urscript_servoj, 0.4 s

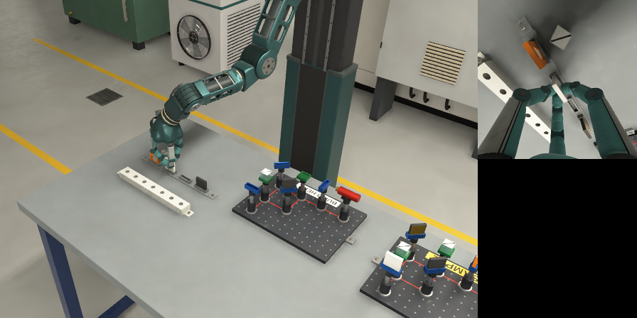R joints 9 20 70 -33 -66 -122, 522 -124 892, 0 0 -100, -51 86 0, 7, tips 0 -11 152, 13 8 153, -8 5 153. Torso joints 832. Base. Camera 1305 788 1768, -63 -51 -59, -64 77 2
servoj([0.1537, 0.3461, 1.2271, -0.5734, -1.1500, -2.1351])
rq_move(243)
set_thumb([0.000, -0.011, 0.152])
set_index([0.013, 0.008, 0.153])
set_middle([-0.008, 0.005, 0.153])
set_torso([0.832])
set_base([0.000, 0.000, 0.0000])

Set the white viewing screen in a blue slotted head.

servoj([0.1539, 0.3430, 1.2562, -0.5673, -1.1716, -2.1507])
rq_move(255)
set_thumb([0.000, -0.006, 0.150])
set_index([0.006, 0.003, 0.150])
set_middle([-0.003, 0.001, 0.149])
